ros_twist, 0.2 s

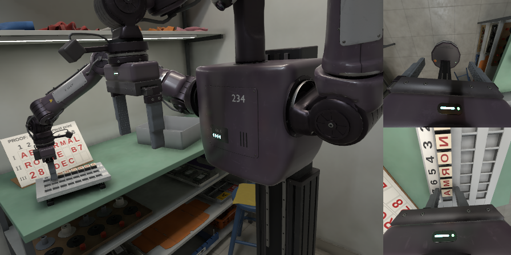R 438 -658 65, -1 3 -100, 10 99 3, 38. L 375 7 344, 0 0 -100, 0 -100 0, 110. Base. Camera 566 403 469, -59 -76 -27, -77 63 -8

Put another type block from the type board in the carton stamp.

right_twist: {linear: {x: -0.003, y: -0.002, z: 0.072}, angular: {x: 0.00, y: 0.00, z: 0.00}}
right_gripper: {position: 0.038}
left_twist: {linear: {x: 0.000, y: 0.000, z: 0.000}, angular: {x: 0.00, y: 0.00, z: 0.00}}
left_gripper: {position: 0.110}
cmd_vel: {linear: {x: 0.000, y: 0.000}, angular: {z: 0.00}}
